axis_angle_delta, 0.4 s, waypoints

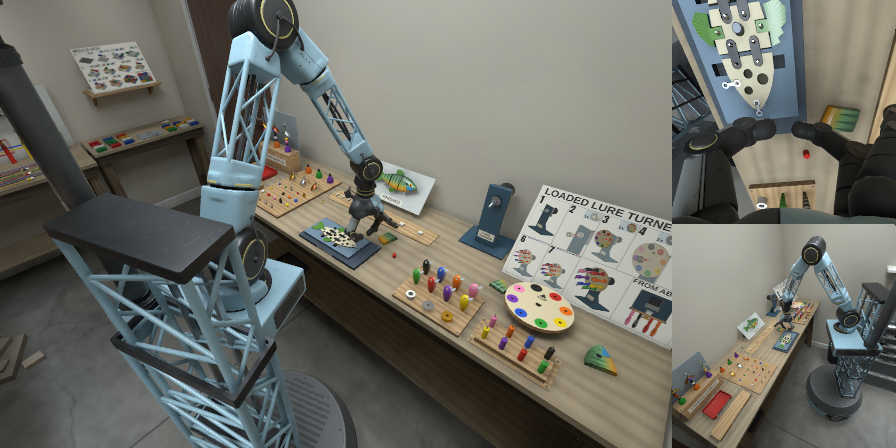R 521 -165 58, 0 0 -100, 86 -51 0, 18, tips 0 -22 158, 30 125 157, 0 20 160, -30 122 159. Base. Camera -332 -458 773, 73 35 -59, 40 -92 -4

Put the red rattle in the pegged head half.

position: -0.8 -11.8 -1.6; rotation: -0.93 -0.24 0.29 0.1; thumb: 0.0 0.0 0.0; index: 0.0 0.0 0.0; middle: 0.0 0.0 0.0; ring: 0.0 0.3 -0.3
